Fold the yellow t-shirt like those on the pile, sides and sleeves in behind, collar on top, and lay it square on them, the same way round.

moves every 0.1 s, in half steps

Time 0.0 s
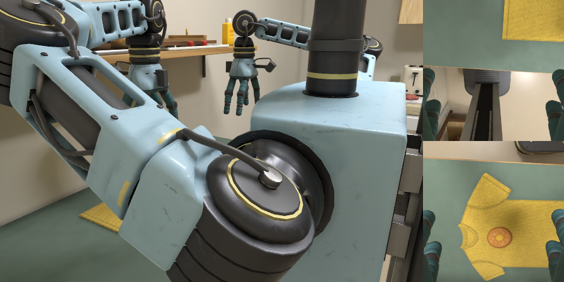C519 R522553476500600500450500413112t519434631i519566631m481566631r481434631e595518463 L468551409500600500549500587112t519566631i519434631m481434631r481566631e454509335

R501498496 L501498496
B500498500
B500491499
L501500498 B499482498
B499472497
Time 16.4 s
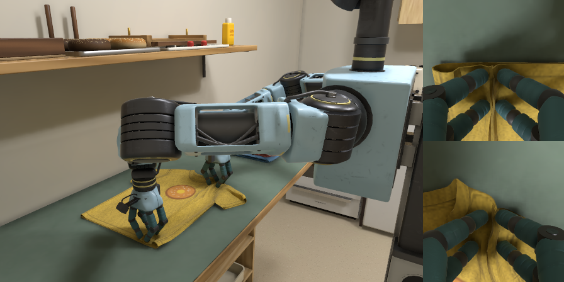C519 R505630510500600500585500447006t519487631i519509631m481510631r481476631e574548531 L457630433500600500415500553007t519511631i519488631m481489631r481509631e478540367

Ri500494500m500495500 Li500505500m500505500r500495500
R503504500500500500500m500495500 Li500505500r500498499
Ri500493499m500495500 Li500505500m500505500
Ri500499499m500495500 L501504498i500505500m500505500
Ri500499499m500495500 Li500505500m500506500
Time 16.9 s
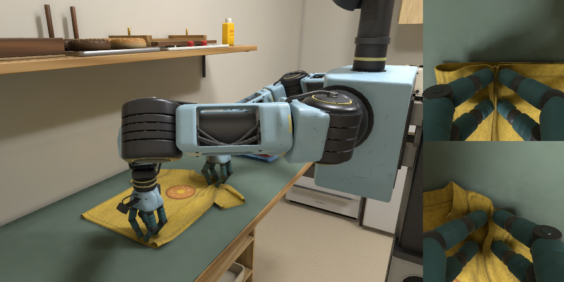C519 R505630510500600500585500447004t519487631i519507632m481504631r481476631e574548531 L458630433500600500415500553002t519512631i519493631m481493632r481511632e478540367

Rt500505498i500490495m500492496r500508498 Li500505500m500506500r500498499
Rt500515493i500475486m500479486r500524491 Li500506499m500502499
Rt500524487i500464474m500468474r500537481 Lt500494498i500509496m500511495r500489496
Rt500525485i500462470m500470474r500535479 Lt500484492i500523485m500525484r500473485
Lt500475485i500535472m500537471r500462473
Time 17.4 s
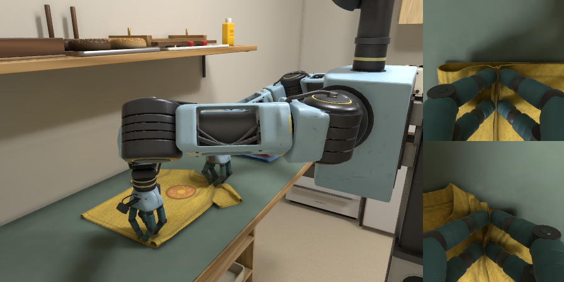C519 R505630510500600500585500447000t518489630i519504630m481498628r481483629e574549531 L458630433500600500415500553000t519512631i519496631m481494632r481511632e478540367

Rr500534480 Lt500473483i500537468m500540467r500459469
Lt500473484i500537469
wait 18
R502498501 L501500498
R502494501 L501496498
R502488501 L501490498
R500484500 L501484498
R501478498 L503478500
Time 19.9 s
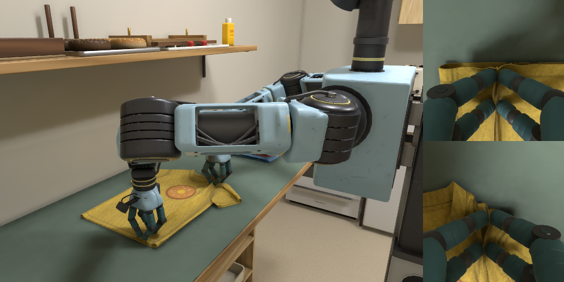C519 R505629510500600500585500447000t518489630i519504630m481498628r481483629e574548531 L457629433500600500415500553000t519512630i519496631m481495632r481511632e478540367

R503476500 L503476500
R504476498 L503476500
R503476500 L501474498
R503476500 L500476500
R503478500 L501476498
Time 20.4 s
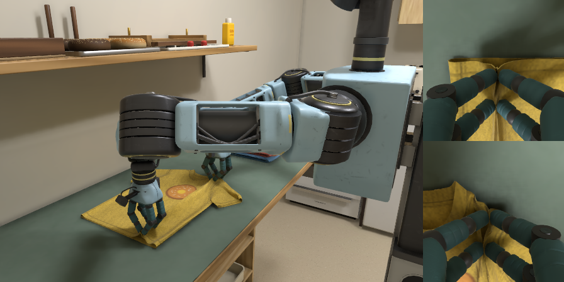C519 R505625510500600500585500447000t518489630i519504630m481498628r481483629e575546532 L458624433500600500415500553000t519512630i519496631m481495632r481511632e478538366

R501480498 L503480500
R501484498 L503484500
hold
R503494500
hold
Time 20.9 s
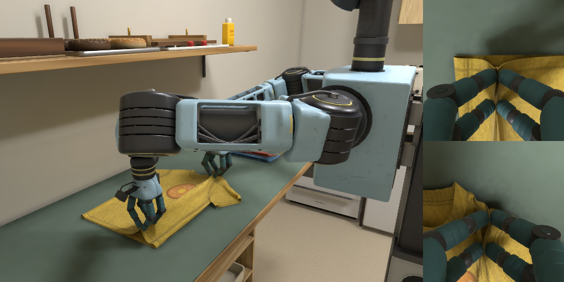C519 R505622510500600500585500447000t518489630i519504630m481498628r481483629e575545532 L458622433500600500415500553000t519512630i519496631m481495632r481511632e479537365

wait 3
L503498500
L503498503
L506500505
L506502508
L508504509
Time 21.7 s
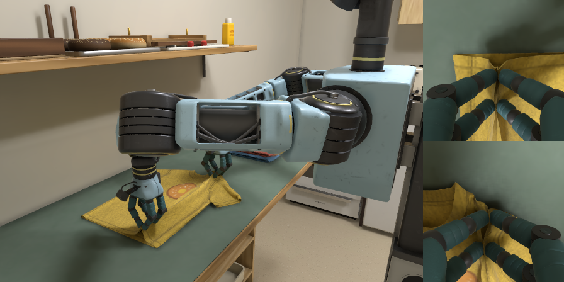C519 R505622510500600500585500447000t518489630i519504630m481498628r481483629e576545532 L458622434500600500415500553000t519512630i519496631m481495632r481511632e479537366

L510506510
L510510510
L511512512
L510516513
L510516513
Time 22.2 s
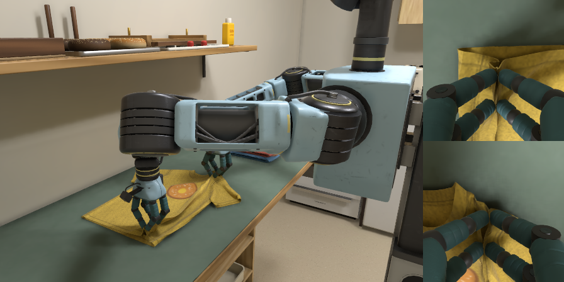C519 R505622510500600500585500447000t518489630i519504630m481498628r481483629e575545532 L460624436500600500415500553000t519512630i519496631m481495632r481511632e478538368

L510518513
L511520512
L510520510
L510520510
L506518508
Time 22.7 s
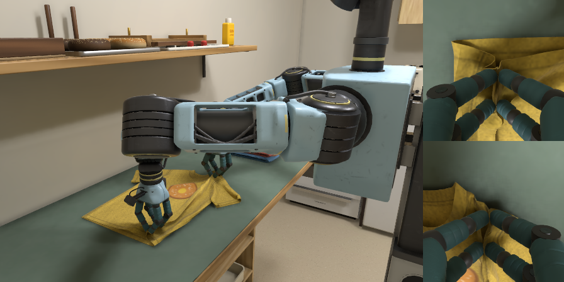C519 R505622510500600500585500447000t518489630i519504630m481498628r481483629e575545532 L461628438500600500415500553000t519512630i519496631m481495632r481511632e478540371

L506514505
L505508504
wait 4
L503502500t500478488i500531476m500533474r500465476
Lt500496497i500507493m500509492r500488492
Lt500516500i500479500m500480499r500515499
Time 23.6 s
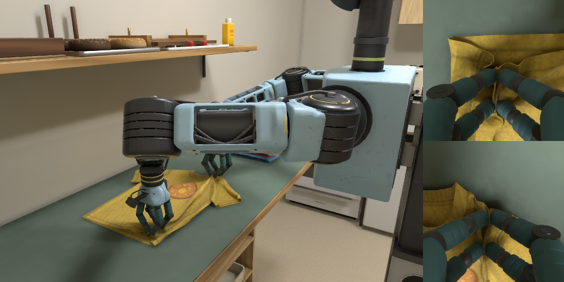C519 R505622510500600500585500447000t518489630i519504630m481498628r481483629e575545532 L461630439500600500415500553000t519512630i519496631m481494631r481510631e478541372

Lt500523501i500470501m500472500r500524500
Lt500525502i500466501m500468500r500528501
Lt500512501i500476500m500479500r500525500
Lt500504500i500484498m500487499r500519498
Lt500499500i500496500m500498500
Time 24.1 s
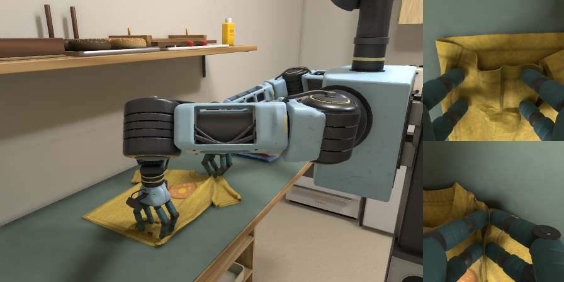C519 R505622510500600500585500447000t518489630i519504630m481498628r481483629e576545532 L462630439500600500415500553057t519535631i519462631m481464631r481539631e478541372

Li500503500m500503500r500502500
Lt500493499i500514500m500513499r500485500
Lt500487497i500523496m500522496r500472497
Lt500483496i500527494m500526494r500468495
Lt500488498i500518496m500517496r500479496
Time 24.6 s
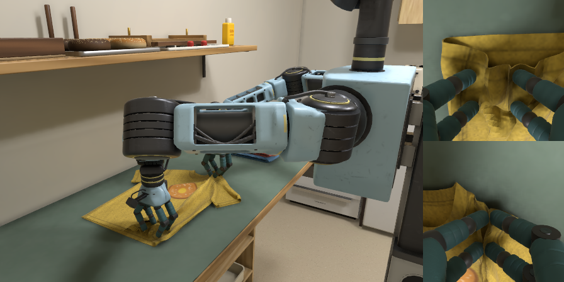C519 R505622510500600500585500447000t518489630i519504630m481498628r481483629e575545532 L461630439500600500415500553027t519523629i519480628m481481628r481521628e478541372

Li500507499m500507499r500492499
Lt500497501i500500502m500500502r500500502
Lt500499502i500497503m500497503r500503503
Lt500500502i500496503m500496503r500504503
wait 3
Lm500499501
Li500499501r500501501
Lm500498501
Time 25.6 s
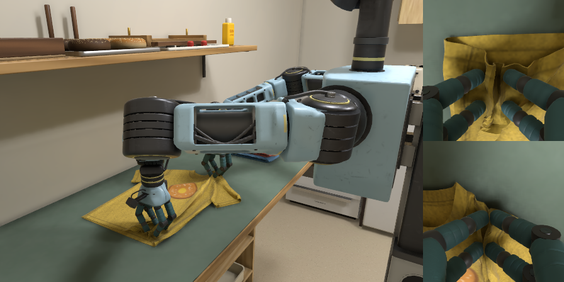C519 R505622510500600500585500447000t518489630i519504630m481498628r481483629e575545532 L461630439500600500415500553018t519517630i519483631m481483631r481517631e478541372

Li500499501r500501501
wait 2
Li500499500r500501500
hold
Lt500502501i500498500m500498500r500502500
L503496500t500510501i500490501m500490501r500510501
Lt500520501i500480501m500480501r500520501
Lt500522500i500478500m500477500r500522500
Lt500516500r500517500
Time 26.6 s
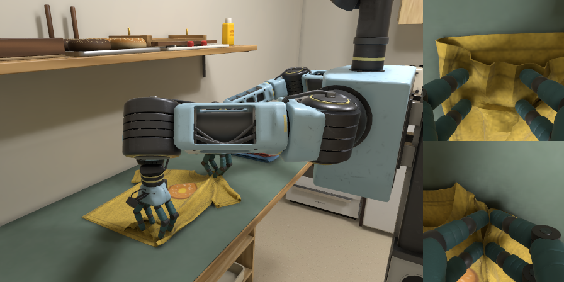C519 R505622510500600500585500447000t518489630i519504630m481498628r481483629e575545532 L462630439500600500415500553055t519537631i519465632m481465632r481535632e478541372

L501498498
hold
Li500498500m500498500
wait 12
L504498498
L505498497
L509498495e500492503
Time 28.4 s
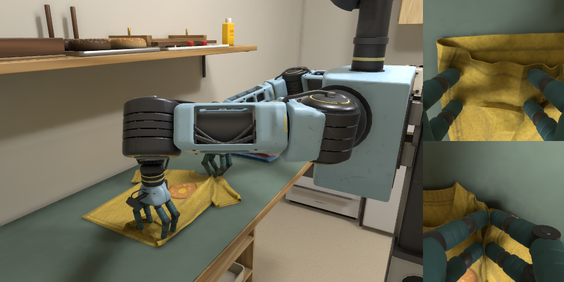C519 R505622510500600500585500447000t518489630i519504630m481498628r481483629e575545532 L462629439500600500415500553066t519541631i519459631m481458631r481541631e478541372

L511500493e500494500
L513498493
L515498491
L515498491
L515500491
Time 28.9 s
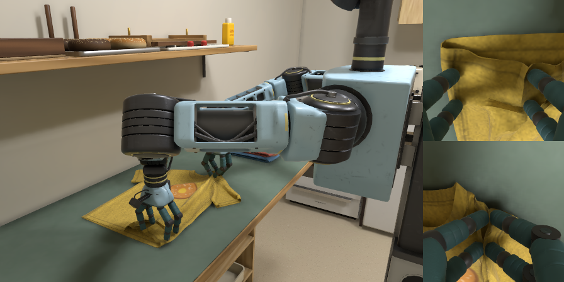C519 R505622510500600500585500447000t518489630i519504630m481498628r481483629e575545532 L464629437500600500415500553066t519541631i519459631m481458631r481541631e478539371

L515500491
L513500490
L512498492
L511498493
L508494496
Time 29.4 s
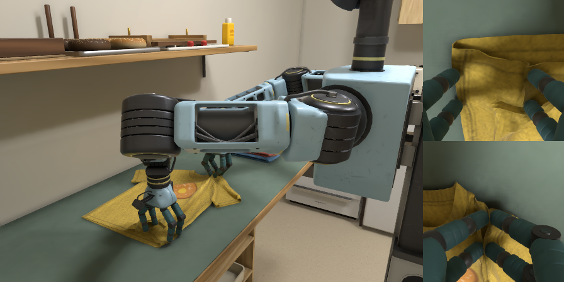C519 R505622510500600500585500447000t518489630i519504630m481498628r481483629e575545532 L466629436500600500415500553066t519541631i519459631m481458631r481541631e478539369

L505488497
L503482500
L503478500
L501478498
L501480498
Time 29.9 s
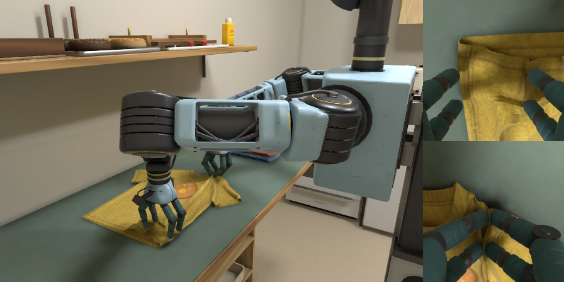C519 R505622510500600500585500447000t518489630i519504630m481498628r481483629e575545532 L466626436500600500415500553066t519541631i519459631m481458631r481541631e478538368

hold
hold
hold
hold
L498498499t500496500i500505500m500505500r500496500
L493500496
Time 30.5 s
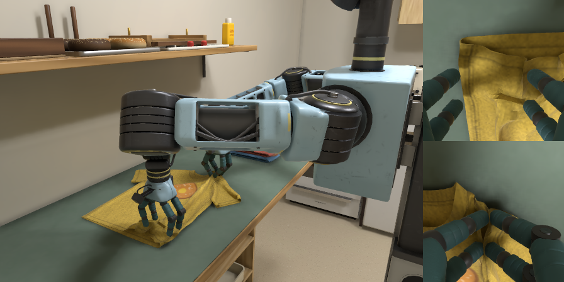C519 R505622510500600500585500447000t518489630i519504630m481498628r481483629e575545532 L466625436500600500415500553063t519540631i519460631m481460631r481540631e478537368

L487500494t500496500i500505500m500505500r500496500
L481500492t500495500i500505500m500505500r500495500
L476500491m500504500
L474500491t500493499i500511499m500511499r500489499
L474500491t500499500i500501500m500502500r500498500
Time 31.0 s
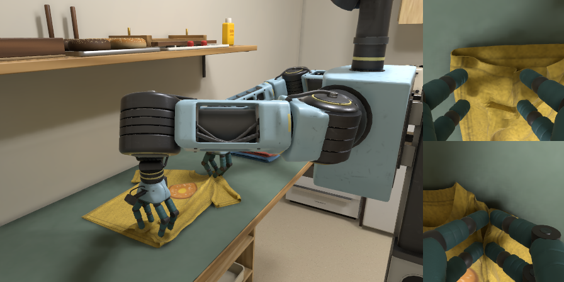C519 R505622510500600500585500447000t518489630i519504630m481498628r481483629e575545532 L462625435500600500415500553050t519534631i519467631m481467631r481534631e478538367

L475500493
L479500494
L484500495i500498500
hold
L495498496
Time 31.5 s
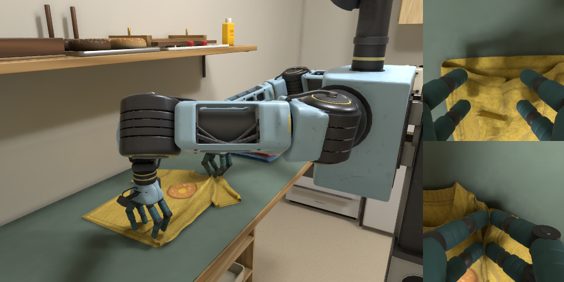C519 R505622510500600500585500447000t518489630i519504630m481498628r481483629e575545532 L458626434500600500415500553051t519534631i519467631m481467631r481533631e478538367

hold
hold
hold
L501504496502500501500
L501510493503500500500
L500514490504500498500
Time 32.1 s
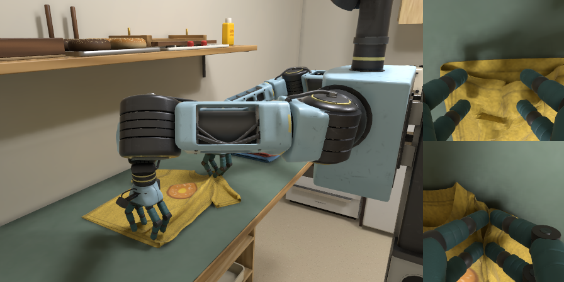C519 R505622510500600500585500447000t518489630i519504630m481498628r481483629e575545532 L458626433500600501415500553051t519534631i519466631m481467631r481533631e478539366

L500516490505500497500
L500514490505500497500
hold
L504506498
L506504502
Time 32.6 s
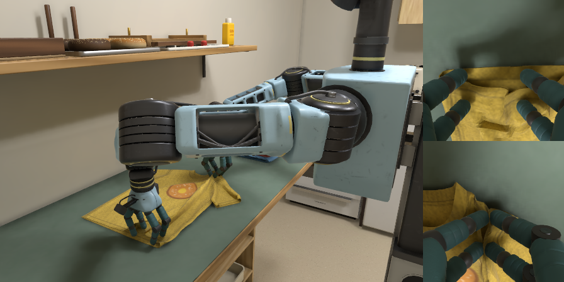C519 R505622510500600500585500447000t518489630i519504630m481498628r481483629e575545532 L458629432502600503415500553051t519534631i519466631m481467631r481533631e479540364

L508502506
L506502508
L505502507
L505504504
L503506503
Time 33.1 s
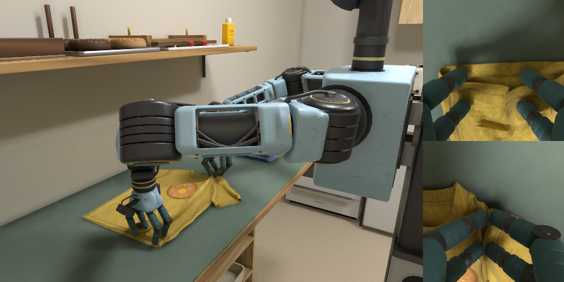C519 R505622510500600500585500447000t518489630i519504630m481498628r481483629e575545532 L458630433502600503415500553051t519534631i519466631m481467631r481533631e478541365

L503506500
hold
L503504500
hold
Lr500500499
hold
Lm500499500
Lt500495499i500505500m500505500r500495500
Lt500495500
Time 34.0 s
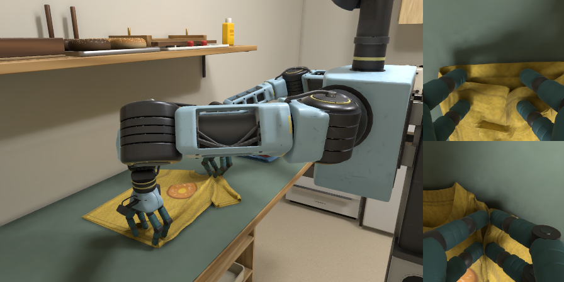C519 R505622510500600500585500447000t518489630i519504630m481498628r481483629e575545532 L458630433502600503415500553051t519534631i519466631m481467631r481533631e478541366

hold
Lt500495500m500505500r500495500
Lt500495500i500505500m500505500r500495500
Lt500495500m500505500
Lt500495500i500505500m500505500r500495500
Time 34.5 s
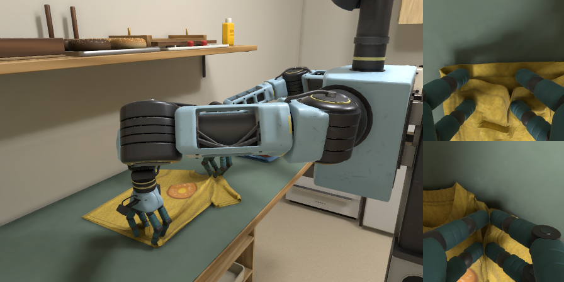C519 R505622510500600500585500447000t518489630i519504630m481498628r481483629e575545532 L458630433502600503415500553044t519529631i519469631m481473631r481526631e478541366

Lt500495500i500505500m500505500r500495500
Lt500499500i500505500m500505500
Li500505500m500505500r500496500
Li500500499m500505500r500496500
Li500499500m500505500r500496500
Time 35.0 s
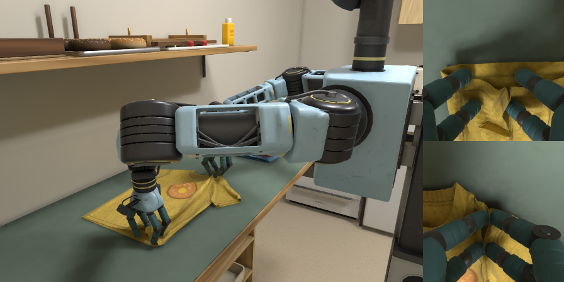C519 R505622510500600500585500447000t518489630i519504630m481498628r481483629e575545532 L458630433502600503415500553042t519529632i519471631m481479631r481520631e478541366

Li500499500m500505500r500496500
Lm500506500r500496500
Lm500506500r500495500
Lm500506500
Lm500506499r500495500
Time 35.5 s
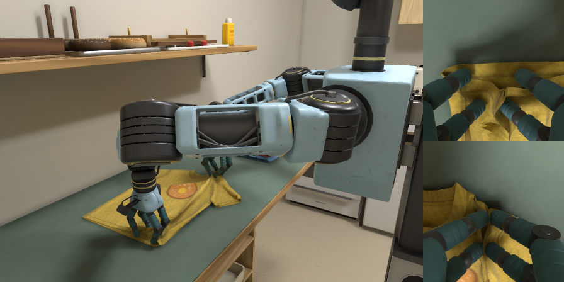C519 R505622510500600500585500447000t518489630i519504630m481498628r481483629e575545532 L458630433502600503415500553042t519529631i519471631m481484632r481516631e478541366

Lm500507499r500495500
Lr500495500
Lm500506500r500495500
Lm500505500r500495500
Lm500505500r500495500
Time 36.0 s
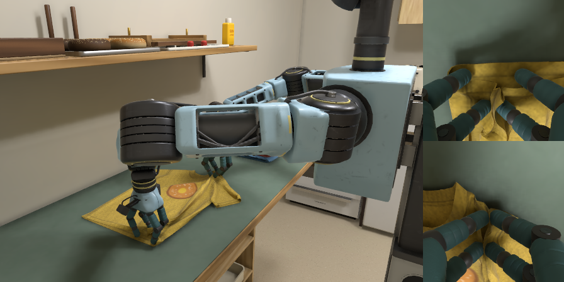C519 R505622510500600500585500447000t518489630i519504630m481498628r481483629e575545532 L458630433502600503415500553042t519529631i519470631m481490631r481510631e478541366

Lm500506500r500494500
Lm500507499r500493499
Lt500493498i500510498m500511495r500489495
Lt500482494i500527491m500526484r500473484
L503506497500500500500t500473489i500540482m500538471r500461471
Lt500475489i500536480m500541467r500458467
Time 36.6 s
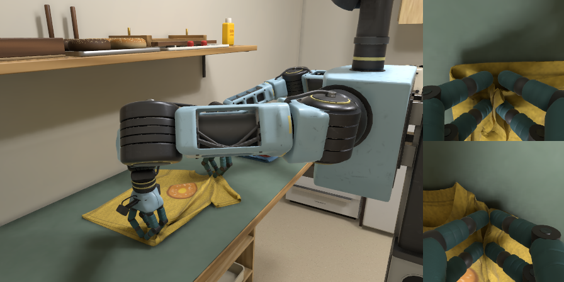C519 R505622510500600500585500447000t518489630i519504630m481498628r481483629e575545532 L458630433502600504415500553004t519512626i519492625m481492632r481509632e478541366

Lt500484493i500523487m500543467r500456466
Lt500507506i500489509m500502499r500498499
hold
Lt500505505i500492507
L501500498500500500500t500500502i500498503
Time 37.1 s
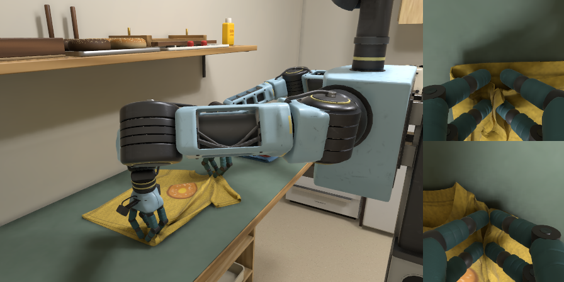C519 R505622510500600500585500447000t518489630i519504630m481498628r481483629e575545532 L458630433502600504415499553008t519514631i519489630m481492632r481509632e478541365

Lt500497501i500502501m500502499
Lt500496500i500503501
Lt500495500i500504500
Lt500495500i500505500m500502499
Lt500495500i500505500
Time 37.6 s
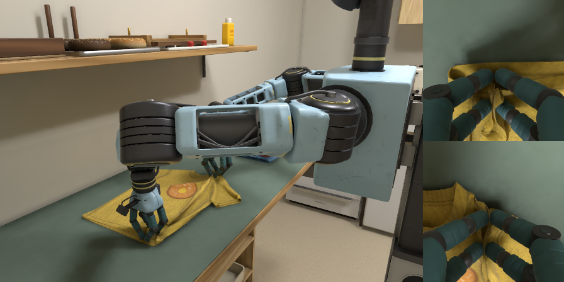C519 R505622510500600500585500447000t518489630i519504630m481498628r481483629e575545532 L458630433502600504415499553000t519508631i519493631m481491632r481509632e478541365

Lt500495500i500505500
Lt500494500i500506500
Lt500494499i500507499
L500502497t500513499i500488499m500490500r500509499
L498502496499500502500t499524497i500472497m500475498r500524498
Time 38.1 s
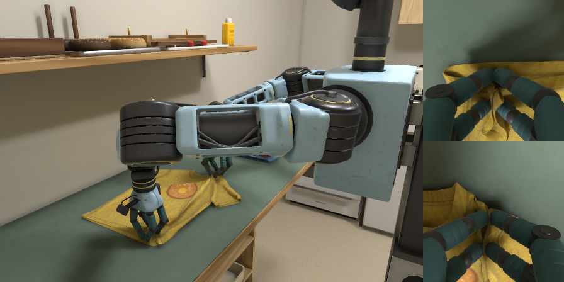C519 R505622510500600500585500447000t518489630i519504630m481498628r481483629e575545532 L458630433502600504415499553000t519507632i519493632m481490632r481510632e478541365

L495502491t500536498i500457495m500462497r500537497
L494498485496500502500t500532498i500456493m500471498r500527499
L494496482496500502500t500517500i500464492m500483499r500515500
L492496481495500503500t500504501i500489499m500496501
L491496482t500498501i500506504m500501501r500501501
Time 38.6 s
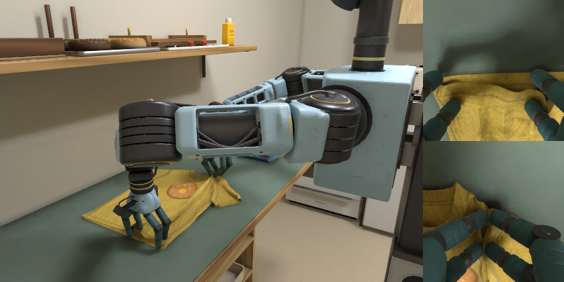C519 R505622510500600500585500447000t518489630i519504630m481498628r481483629e575545532 L457630430501600502415500553082t519544631i519445626m481456630r481542631e479540364

L491498485496500502500i500513505
L494498488i500511504r500499500
Li500507502
hold
L501498498
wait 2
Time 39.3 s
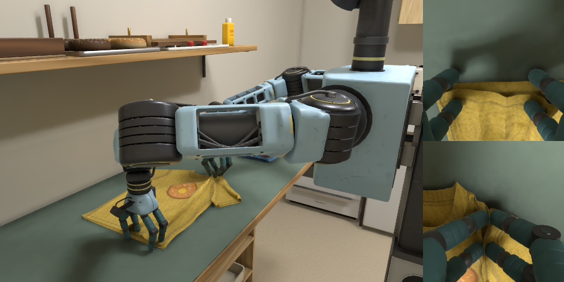C519 R505622510500600500585500447000t518489630i519504630m481498628r481483629e575545532 L455630428500600500415500553068t519542631i519458631m481458631r481541631e479540363

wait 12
L501490498
L501480498
L503472500
L503470500
L503478500
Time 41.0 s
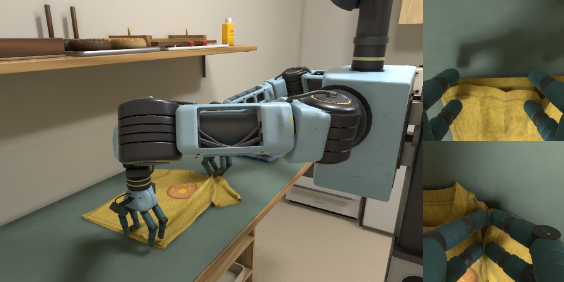C519 R505622510500600500585500447000t518489630i519504630m481498628r481483629e575545532 L455626428500600500415500553067t519542631i519458631m481458631r481541631e479539362

hold
hold
hold
hold
L507498501t500489500i500510500m500511500r500490500
L513498500t500492500i500512500m500512500r500488500
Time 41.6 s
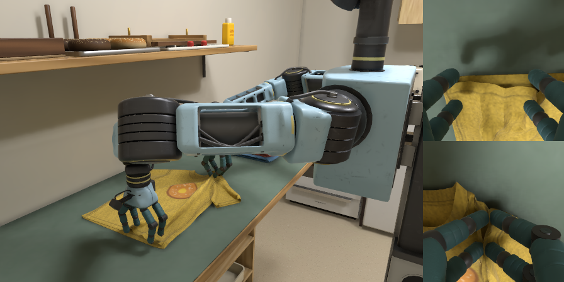C519 R505622510500600500585500447000t518489630i519504630m481498628r481483629e575545532 L455625428500600500415500553067t519542631i519459631m481458631r481541631e479538362

L523498501t500496500i500504500m500504500r500496500
L528498500t500496500i500504500m500504500r500496500
L534498499t500488498i500516497m500516497r500485497
L537498499t500497500i500502500m500503500r500498500
L537498499t500492498i500513497m500513497r500487497
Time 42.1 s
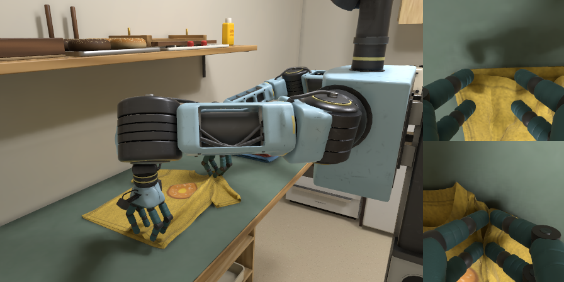C519 R505622510500600500585500447000t518489630i519504630m481498628r481483629e575545532 L460625428500600500415500553036t519527630i519475630m481475630r481526630e479538361

L534498499t500504501i500494501m500494501r500506501
L531498500r500505501
L526498500
L518500500
hold
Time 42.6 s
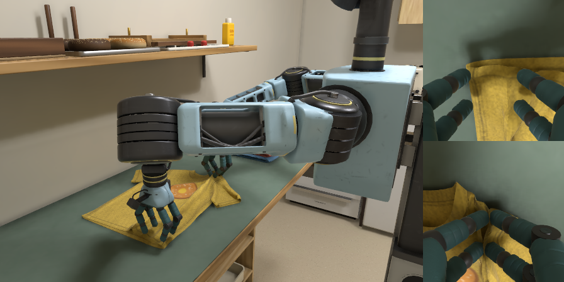C519 R505622510500600500585500447000t518489630i519504630m481498628r481483629e575545532 L466625429500600500415500553045t519531631i519469631m481469631r481530631e479538360

hold
hold
hold
L510504500
L517508501
L523512501
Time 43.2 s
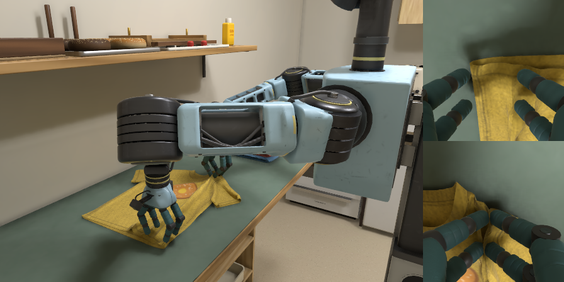C519 R505622510500600500585500447000t518489630i519504630m481498628r481483629e575545532 L467626429500600500415500553046t519531631i519469631m481469631r481531631e479538360

L523514501
L518516500
L511518499
L506518499
L503516500
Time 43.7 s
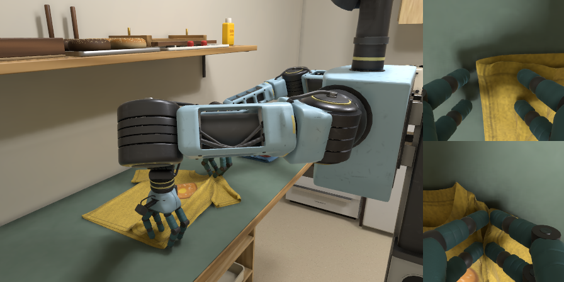C519 R505622510500600500585500447000t518489630i519504630m481498628r481483629e575545532 L470629429500600500415500553046t519531631i519469631m481469631r481531631e479539361

L503512500
L503508500
hold
hold
hold
Lt500495500i500505500m500505500r500495500
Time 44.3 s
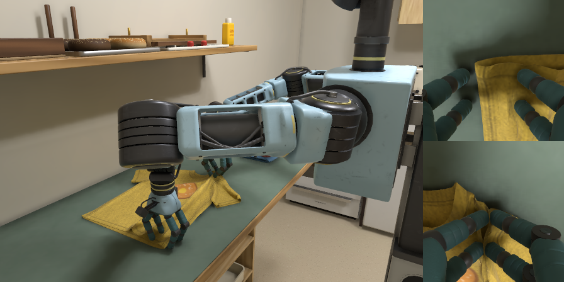C519 R505622510500600500585500447000t518489630i519504630m481498628r481483629e575545532 L470630429500600500415500553046t519531631i519469631m481469631r481531631e479540361

hold
Lt500495500i500505500r500495500
Lt500495500i500506500m500505500r500495500
L504502498498500499500t500495500i500506500m500505500r500495500
Lt500495500i500506500m500505500r500495500
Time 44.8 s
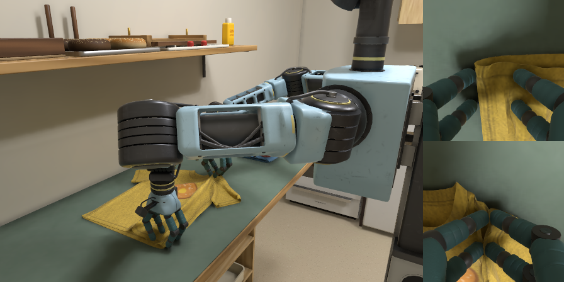C519 R505622510500600500585500447000t518489630i519504630m481498628r481483629e575545532 L469630429499600501415499553036t519527631i519475631m481475631r481527631e479540361

Lt500495500i500506500m500505500r500494500
Lt500494500i500506500m500505500r500494500
Lt500494500i500506500m500505500r500494500
Lt500494500i500506500m500505500r500494500
Lt500494500i500506500m500505500r500494500
